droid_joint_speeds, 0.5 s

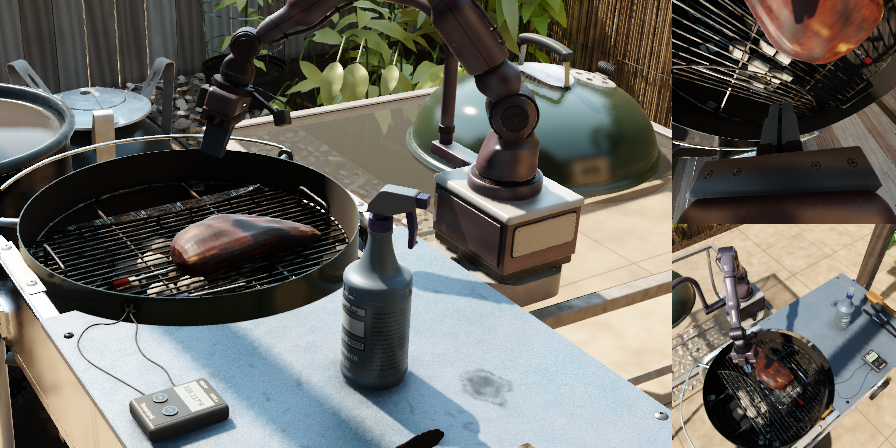R joints 33 30 4 92 6 39 10, 441 -233 947, 32 -7 -95, 67 72 18, 2. Camera 1157 1297 1641, -48 -76 -44, -85 52 2

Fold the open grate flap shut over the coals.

[-0.07, 0.41, 0.16, -0.29, -0.46, -0.17, -0.87, 0.94]
